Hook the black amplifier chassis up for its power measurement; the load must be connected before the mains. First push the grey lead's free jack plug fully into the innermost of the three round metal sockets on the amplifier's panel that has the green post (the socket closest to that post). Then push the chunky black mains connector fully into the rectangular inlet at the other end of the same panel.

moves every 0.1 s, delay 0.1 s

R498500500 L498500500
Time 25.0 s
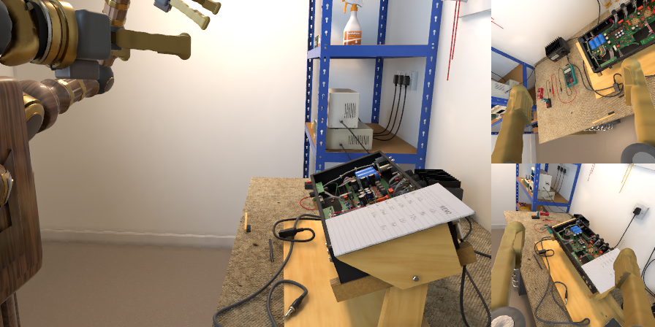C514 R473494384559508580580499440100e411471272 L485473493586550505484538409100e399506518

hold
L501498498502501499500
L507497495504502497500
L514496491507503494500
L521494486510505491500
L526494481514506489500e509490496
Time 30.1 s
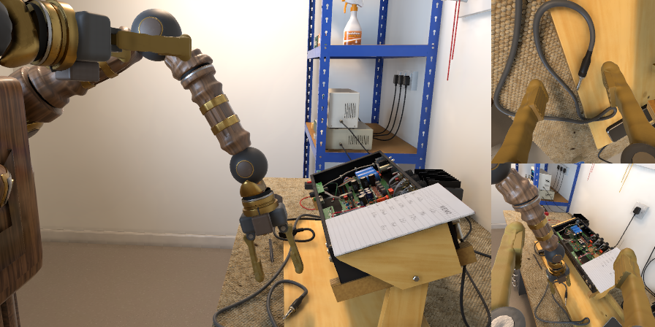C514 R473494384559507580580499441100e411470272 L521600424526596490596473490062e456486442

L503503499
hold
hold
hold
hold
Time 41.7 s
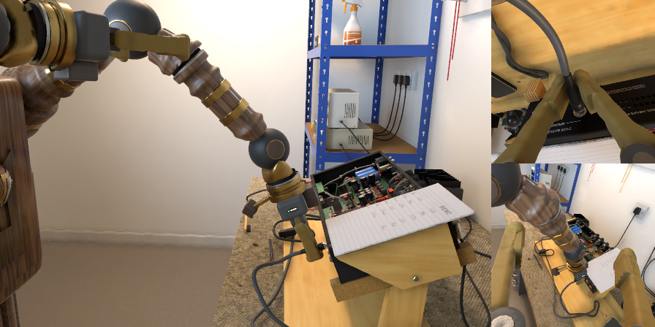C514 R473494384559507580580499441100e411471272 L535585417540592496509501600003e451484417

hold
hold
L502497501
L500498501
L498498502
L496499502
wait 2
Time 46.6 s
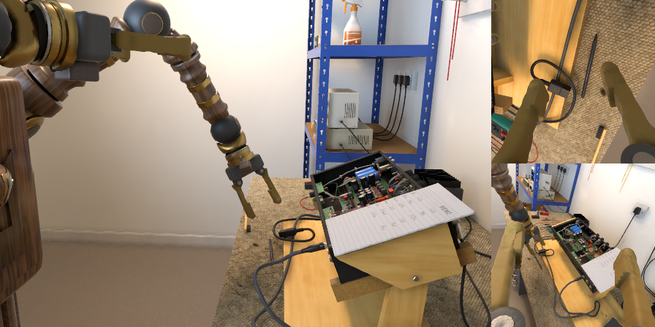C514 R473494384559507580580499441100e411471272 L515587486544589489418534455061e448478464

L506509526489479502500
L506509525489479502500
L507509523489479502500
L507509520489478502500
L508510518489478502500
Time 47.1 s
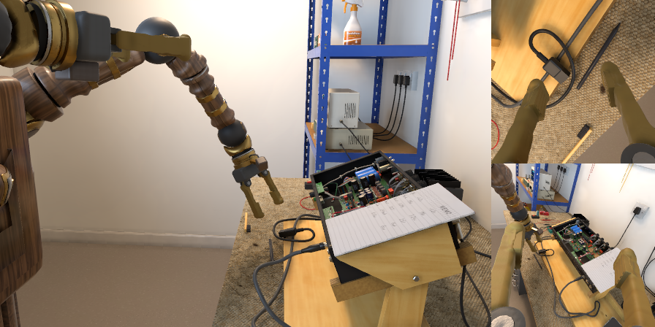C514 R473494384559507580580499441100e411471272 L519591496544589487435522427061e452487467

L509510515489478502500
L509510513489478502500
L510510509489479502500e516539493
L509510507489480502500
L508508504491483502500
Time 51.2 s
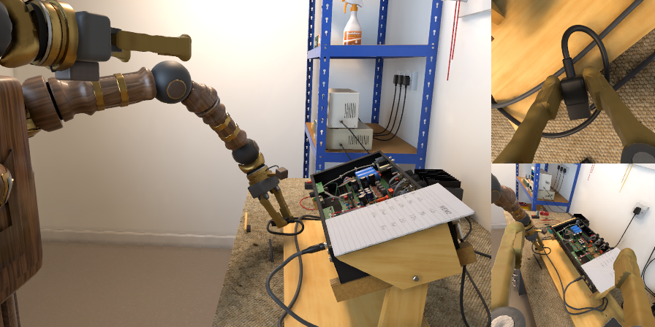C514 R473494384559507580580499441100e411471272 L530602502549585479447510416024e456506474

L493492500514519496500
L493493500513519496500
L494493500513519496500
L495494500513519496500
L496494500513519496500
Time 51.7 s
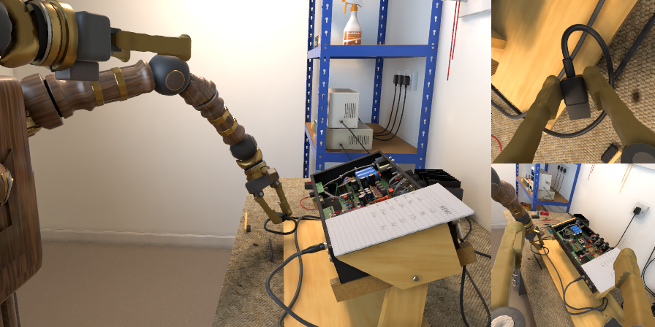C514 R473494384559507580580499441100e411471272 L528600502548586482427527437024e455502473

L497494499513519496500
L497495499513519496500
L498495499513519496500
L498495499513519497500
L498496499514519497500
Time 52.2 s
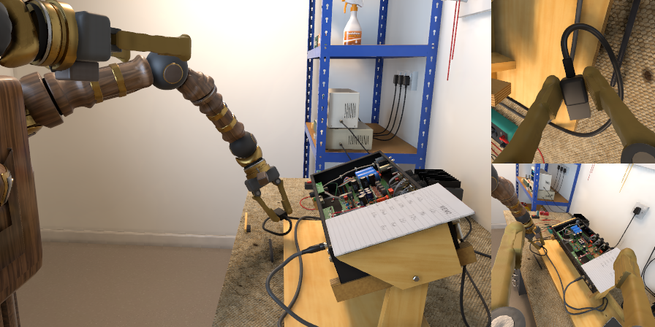C514 R473494384559507580580499441100e411471272 L528598501548586484415541466024e454499473

L499497499514519497500
L500497499513520497500
L500497499513520497500e510518490
L500497499513520497500
L500498499513519497500
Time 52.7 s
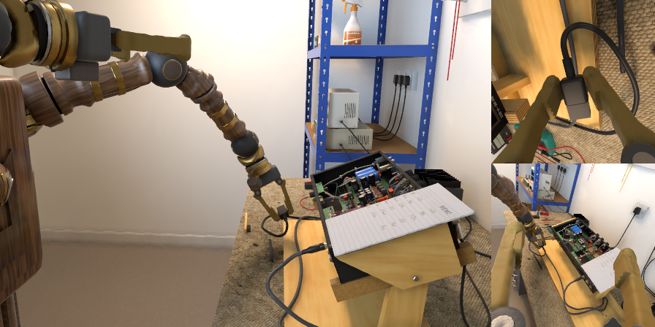C514 R473494384559507580580499441100e411471272 L529597501547587487412548504024e454498472

L501498499513519498500
L502499499513519498500
L502499499513519498500
L502499499513520498500
L503499500513520498500
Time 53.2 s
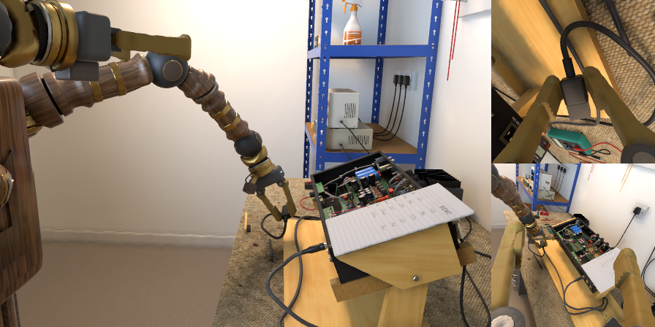C514 R473494384559507580580499441100e411471272 L531597500547588490420547537024e454498472

L503499500513520498500
L503500499513519498500
L503500499513519498500
L504500499513520498500
L504500499513520499500
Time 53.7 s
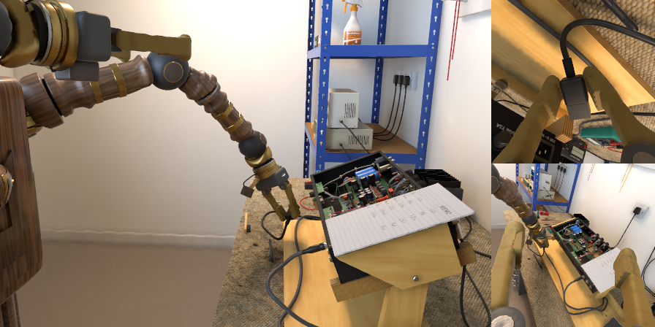C514 R473494384559507580580499441100e411471272 L534598499546588493436539566024e455500471

L504500499513520499500
L504499499513520499500
L504499499513520499500
L505500500513520499500
L505500500513520499500
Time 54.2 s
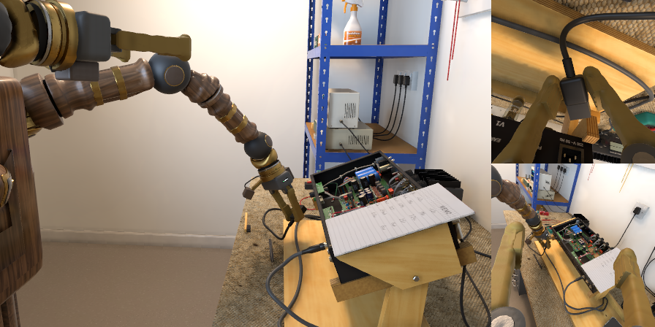C514 R473494384559507580580499441100e411471272 L537599498545589496460525588024e456502470

L505500500512520499500
L505499500512519499500
L504500500512519499500
L504500500513520500500
L505499500512519500500
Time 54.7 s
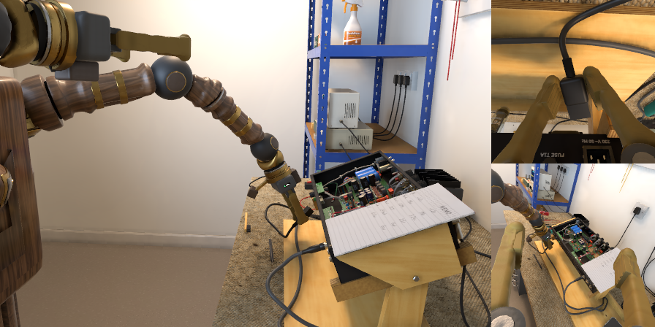C514 R473494384559507580580499441100e411471272 L540599498545589498487509599024e457505469

L503499500510516500500
L501499500508512499500
hold
hold
hold
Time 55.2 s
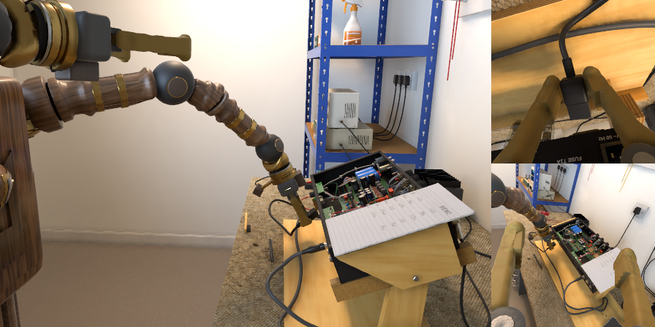C514 R473494384559507580580499441100e411471272 L543600497545589500506496600024e458507468

L496498501500500500500
hold
L496498501
hold
hold
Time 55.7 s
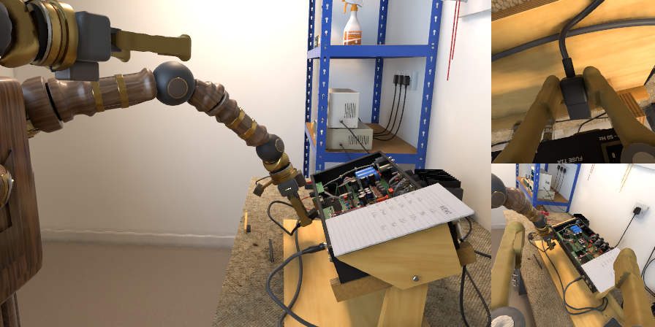C514 R473494384559507580580499441100e411471272 L543600497545590500507496600024e458507468

hold
L500495501498501500500
L503493500496502500500
L506490499495503501500
L505487498494504501500
L501486498
L496485499
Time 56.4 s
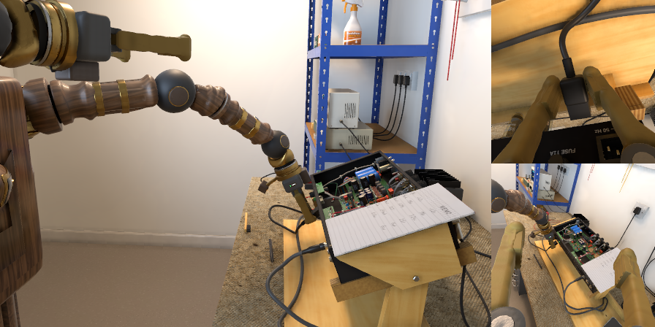C514 R473494384559507580580499441100e411471272 L546598497543590494510502600024e458512470

L492485499
L490484499
L490482499
L491484499
L492491499
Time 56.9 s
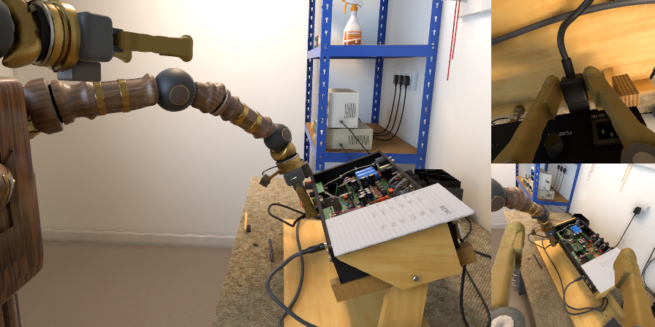C514 R473494384559507580580499441100e411471272 L546593497542590492511504599025e458509470

L493497500
L487502501e504518497
L479505502500500498500e503510499
L476502506e500505501
L478494511e500505503
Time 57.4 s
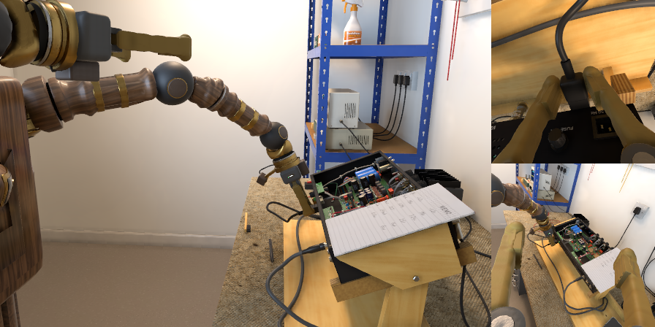C514 R473494384559507580580499441100e411471272 L543594498543590492511504599024e457505471

L482486516500500499500
L484481519
L488481517500500498500
L490483514
hold
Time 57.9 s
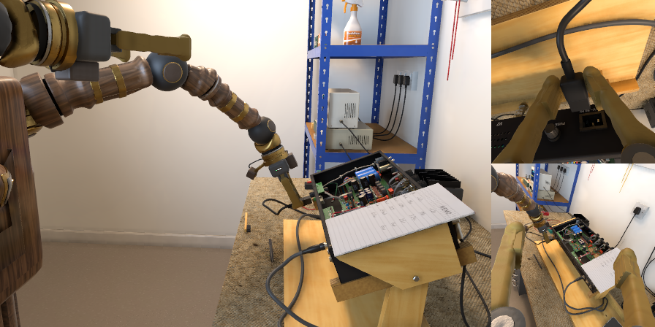C514 R473494384559507580580499441100e411471272 L538588504545589491511504599024e453499475

L495494504
hold
hold
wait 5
L499497499499498498500
L501497499498496496500
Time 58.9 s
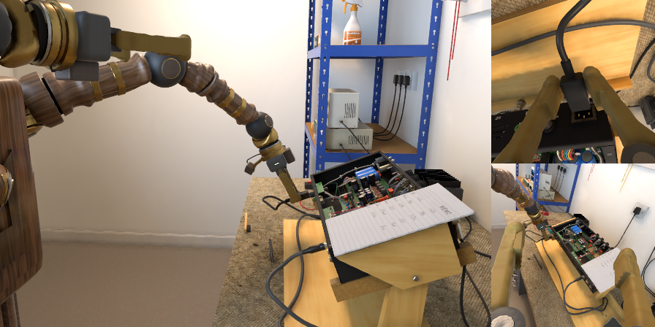C514 R473494384559507580580499441100e411471272 L537587505545589491511504599024e452498476

L502496498497495495500
L502496498497495495500
L501496499498496496500
hold
hold
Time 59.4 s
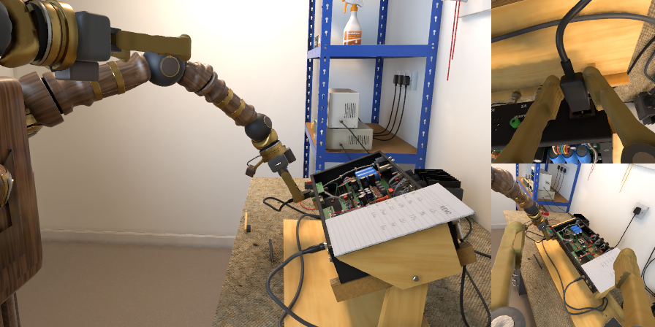C514 R473494384559507580580499441100e411471272 L539586505550586491506507600024e452498477

hold
L498497500
L500496500501500499500
L500496500
L500497500
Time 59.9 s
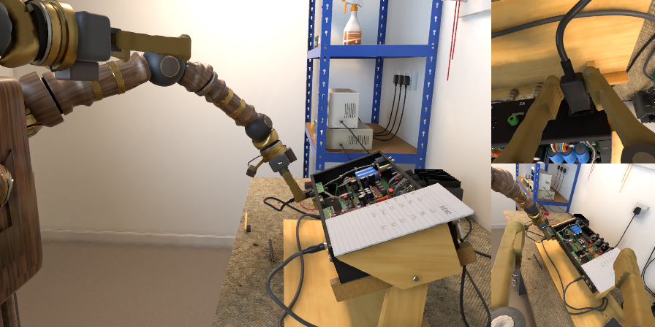C514 R473494384559507580580499441100e411471272 L540586504551586492505507600024e452498476

L499498500
L499499499
hold
L499499498
L499499499500501500500
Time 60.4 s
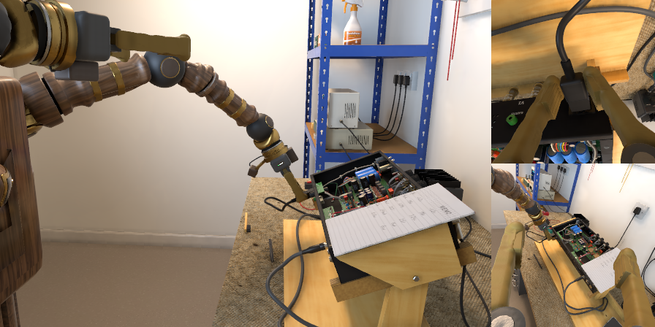C514 R473494384559507580580499441100e411471272 L541586504551585492505506600024e452498476

L497498499501502501500
L497497500501503502500
L497495501502504504500
L497494501503505505500
L497494502503505505500
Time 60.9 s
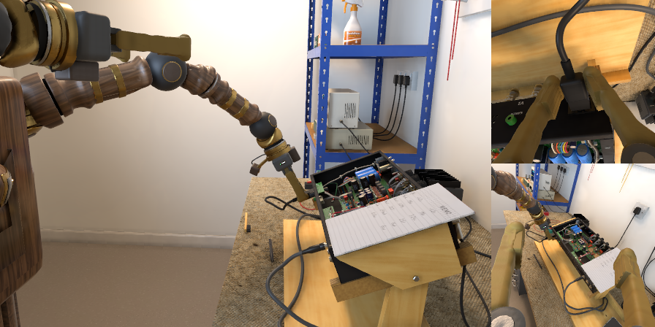C514 R473494384559507580580499441100e411471272 L542585505547588491509505599024e454501475

L496496501502504504500
hold
hold
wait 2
L496497499
L498496499
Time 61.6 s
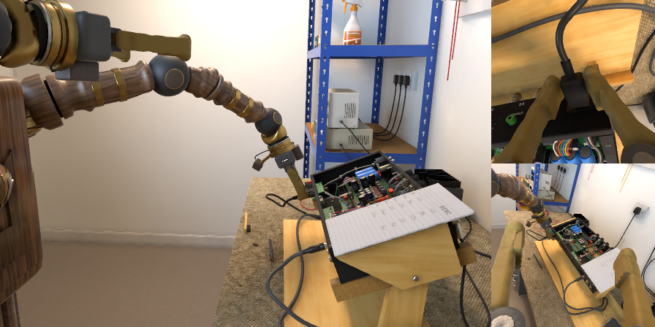C514 R473494384559507580580499441100e411471272 L542585505544590491512504599024e455503474

L500495499
L501495498
L502495498
L502494498
hold
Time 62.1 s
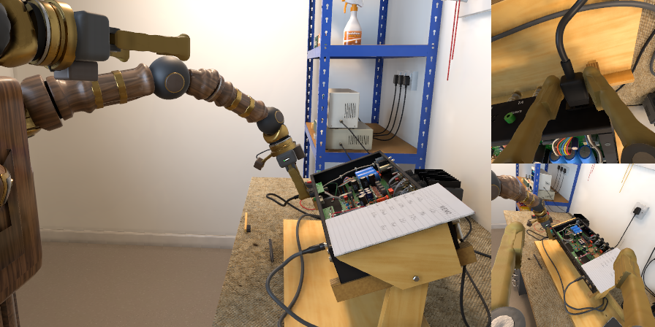C514 R473494384559507580580499441100e411471272 L543584505543590491513504599024e455505474

hold
hold
L502495498
L503494498501499497500
L503493498
L504493497
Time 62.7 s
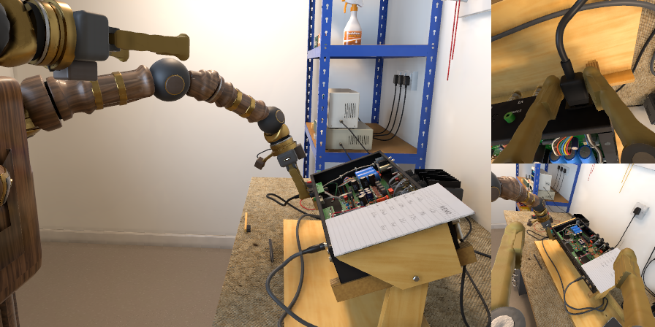C514 R473493384559507580580499441100e411471272 L543584505542590491513504599024e456506474

hold
hold
hold
hold
L502494498500500497500
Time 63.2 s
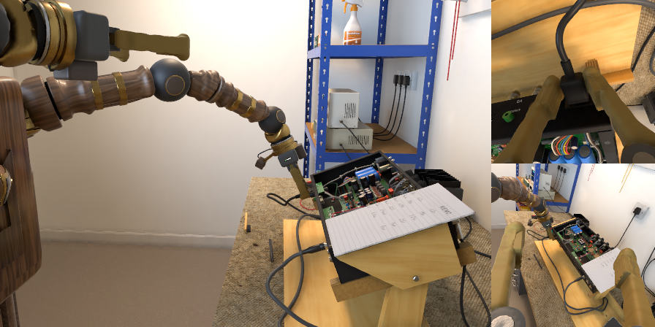C514 R473494384559507580580499441100e411471272 L544584505542590491513504599024e456506473

hold
L501494498
L501494498500499497500
hold
hold
L499495498
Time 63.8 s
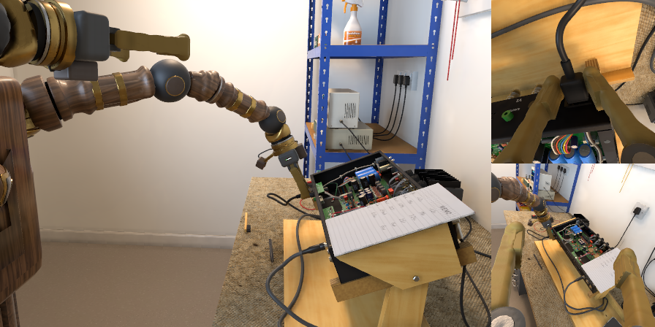C514 R473494384559507580580499441100e411471272 L544584505543590491513504599024e456506474

L497496498
L495497499
L494497499
L493497499
hold
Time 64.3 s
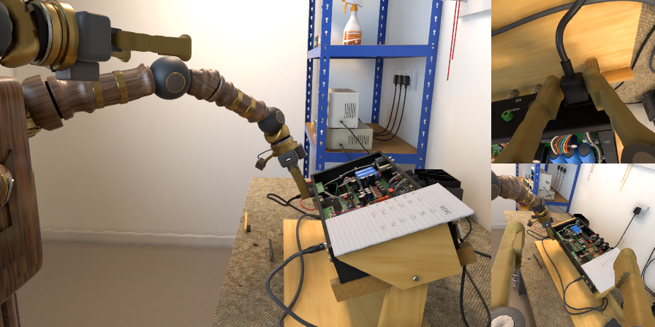C514 R474494384559508580580499441100e411471272 L544584505544589491512504599024e455504474

hold
hold
L493497499500500499516
hold
hold
hold
